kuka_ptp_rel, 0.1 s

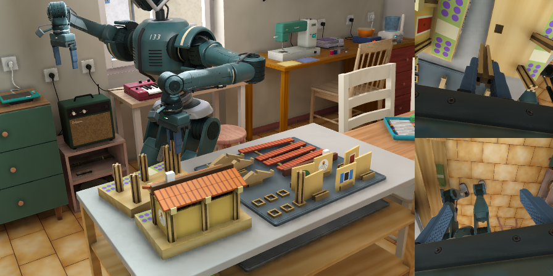R joints 129 57 -103 120 -62 97 -118, 350 -225 356, 0 0 -100, 0 -100 0, 110. L joints 74 78 -74 100 -93 91 13, 417 440 180, 0 0 -100, -14 -99 0, 19. Torso joints 408. Base. Camera 1275 1344 718, -69 -62 -38, -65 76 -4

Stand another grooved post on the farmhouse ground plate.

L: PTP_REL {A1 -0.24, A2 -2.83, A3 -0.44, A4 -1.40, A5 -0.76, A6 -0.48, A7 1.39}
L: GRIP(0.3)
